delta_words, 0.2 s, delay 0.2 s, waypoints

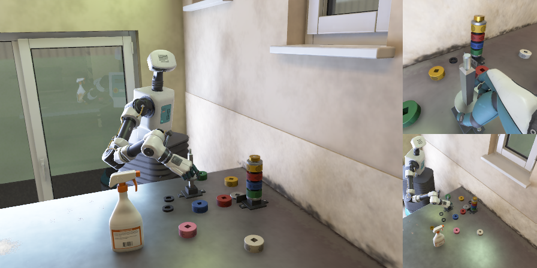R -60 575 1380, 31 82 48, 84 0 -54, 39, tips 16 9 125, 14 82 126, 6 45 64, -10 43 56, -22 42 52. Base. Camera 665, -1 27 96, 100 3 0

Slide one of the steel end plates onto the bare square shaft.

R down 40 cw 1 close 15t501509500i502491499m500500500r501499501l501499501 B500500500
